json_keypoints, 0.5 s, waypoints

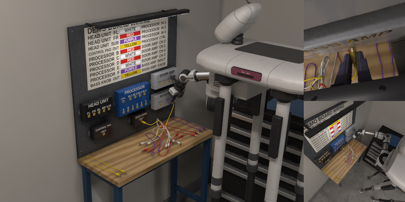R 792 -269 162, 49 1 -87, 0 -100 -1, 11. Camera -781 1483 1117, 65 -66 -38, -71 -71 0
{"arm": {"points": [733.7, -270.4, 266.5, 792.0, -253.2, 161.9, 792.1, -284.5, 161.5]}}

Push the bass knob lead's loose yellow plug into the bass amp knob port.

{"arm": {"points": [737.9, -269.8, 265.6, 797.9, -258.6, 161.8, 798.0, -278.9, 161.6]}}
